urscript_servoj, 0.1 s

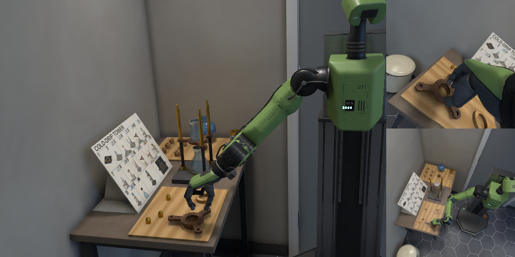R joints 8 43 109 -107 77, 440 -480 74, 2 -12 -99, 19 -98 12, 29, tips 15 25 125, 24 69 125, 6 69 126, -10 40 66. Torso joints 601. Base. Camera 1609 -28 780, -88 -34 -32, -33 94 -8
servoj([0.1345, 0.7499, 1.9001, -1.8681, 1.3424])
rq_move(179)
set_thumb([0.015, 0.025, 0.125])
set_index([0.024, 0.069, 0.125])
set_middle([0.006, 0.069, 0.126])
set_ring([-0.010, 0.040, 0.066])
set_torso([0.601])
set_base([0.000, 0.000, 0.0000])

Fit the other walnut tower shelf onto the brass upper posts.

servoj([0.0917, 0.7487, 1.8898, -1.8032, 1.3463])
rq_move(178)
set_ring([-0.010, 0.040, 0.067])
set_base([0.000, 0.000, 0.0003])
